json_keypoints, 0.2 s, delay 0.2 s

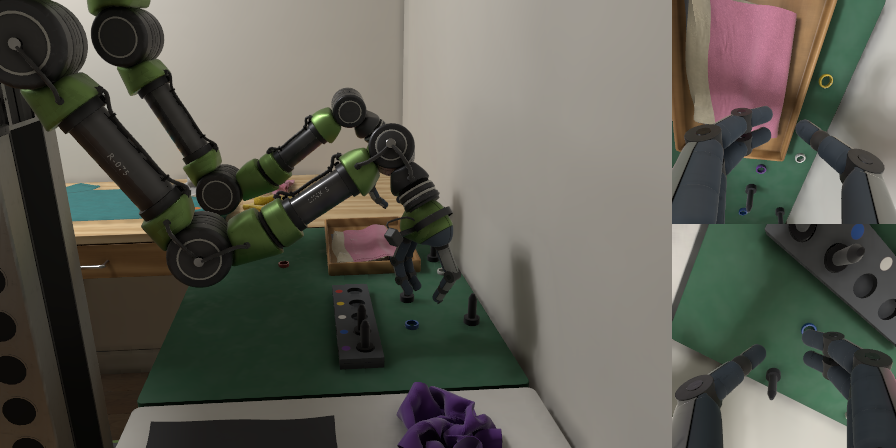R 641 -216 94, 1 3 -100, -66 75 1, 35, tips 0 -26 145, 12 26 146, -12 26 146. L 640 192 127, 12 0 -99, 98 16 12, 23, tips 0 20 145, 12 -19 146, -12 -20 146. Base. Camera 465 -1064 509, 3 94 -33, 100 -4 -2
{"right": {"points": [638.9, -219.7, 213.7, 658.9, -236.8, 93.4, 622.4, -195.7, 94.1], "thumb": [0.0, -26.3, 144.9], "index": [11.5, 25.5, 146.3], "middle": [-11.5, 26.0, 146.2]}, "left": {"points": [625.4, 192.3, 246.5, 660.9, 195.7, 130.0, 619.1, 188.9, 124.8], "thumb": [0.0, 20.3, 145.2], "index": [11.5, -19.4, 146.4], "middle": [-11.5, -19.5, 146.2]}, "base": [0.0, 0.0, 0.000]}

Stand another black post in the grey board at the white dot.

{"right": {"points": [686.4, -189.7, 212.7, 706.2, -212.3, 93.3, 680.2, -164.1, 92.4], "thumb": [0.0, -26.4, 144.9], "index": [11.5, 25.7, 146.3], "middle": [-11.5, 26.1, 146.1]}, "left": {"points": [625.5, 192.3, 246.5, 661.1, 195.6, 130.0, 618.8, 188.8, 124.8], "thumb": [0.0, 21.1, 144.9], "index": [11.5, -19.2, 146.4], "middle": [-11.5, -20.2, 146.1]}, "base": [0.1, 0.0, 0.000]}
